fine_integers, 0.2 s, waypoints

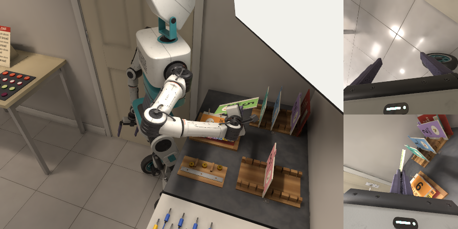R 297 -373 1074, 63 70 -33, 13 -52 -85, 4. L -181 326 393, -34 0 -94, 94 3 -34, 128. Base. Camera -299 -1128 1860, 24 71 -67, 94 -33 -2
29697,-37272,107445,-19725,2713,-7944,362,-18097,32603,39312,-20038,-20554,3483,12800,0,0,0

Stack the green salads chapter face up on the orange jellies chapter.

26767,-32774,100869,-18160,5147,-5838,0,-18055,32720,39300,-19914,-20635,3542,12800,1,0,3
